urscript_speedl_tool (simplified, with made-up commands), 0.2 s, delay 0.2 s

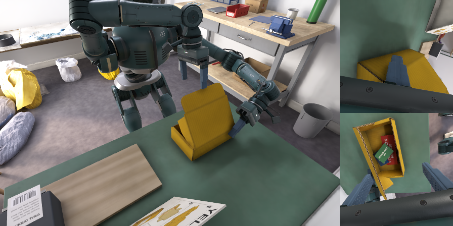R 81 356 571, 10 98 -15, -53 18 83, 100. L 229 523 463, -64 59 -48, -50 -80 -32, 0. Base. Camera 580, -1 67 74, 100 1 0

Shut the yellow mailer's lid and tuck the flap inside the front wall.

right: speedl(in_tool([0.024, 0.064, 0.058, 0.01, 0.01, 0.03]), a=5)
right: rq_move(23)
left: speedl(in_tool([0.005, -0.006, -0.005, 0.00, -0.02, 0.01]), a=5)
left: rq_move(255)
set_base([0.000, 0.000, 0.00])
